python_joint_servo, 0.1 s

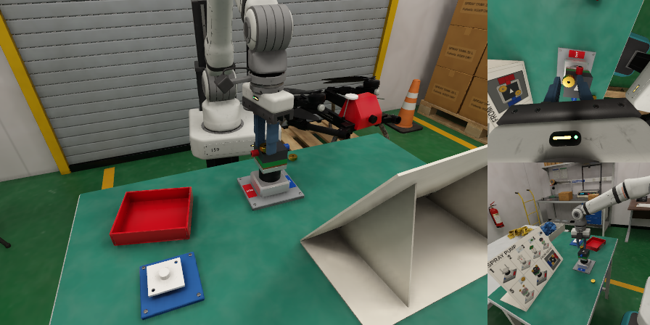R joints -6 16 99 0 64 -105, 559 50 144, 1 0 -100, -94 -35 -1, 31. Torso joints 399. Camera 1066 -76 445, -82 13 -55, 17 99 -3
arm.servo_j([-0.102, 0.287, 1.728, -0.006, 1.118, -1.825])
arm.gripper.move(0.031)
torso.move(0.399)

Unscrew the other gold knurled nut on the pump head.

arm.servo_j([-0.101, 0.288, 1.727, -0.003, 1.121, -1.342])
